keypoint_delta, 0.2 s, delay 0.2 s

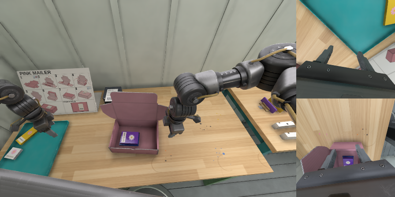R 102 551 279, -9 99 9, 13 10 -99, 60. L -511 609 306, 0 100 0, -59 0 81, 76. Base. Head 8 49. Camera 714, 0 76 65, 100 0 0

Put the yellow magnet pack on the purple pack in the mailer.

R500500500 L373519509482500482518501517 B500500500
